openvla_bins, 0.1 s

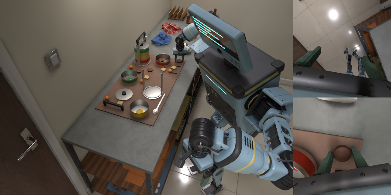R 283 -319 1843, 5 72 69, 100 -3 -4, 49. L 170 255 764, 4 72 69, -40 -62 67, 110. Base. Camera 1077, -4 -72 -69

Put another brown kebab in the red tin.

128 128 128 128 128 128 107 128 128 128 128 128 128 255 128 128 128
